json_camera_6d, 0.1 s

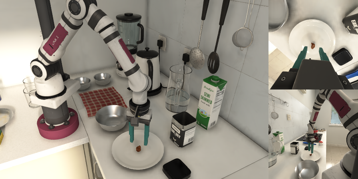R 17 188 776, 0 86 51, 96 15 -25, 42. Camera 618, 0 -86 -51
{"arm": {"position": [0.017, 0.188, 0.776], "rotation": [0.294, -0.485, 0.824, 0.956, 0.151, -0.252], "gripper": 0.042}}

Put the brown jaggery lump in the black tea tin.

{"arm": {"position": [0.016, 0.207, 0.787], "rotation": [0.335, -0.478, 0.812, 0.942, 0.172, -0.288], "gripper": 0.039}}
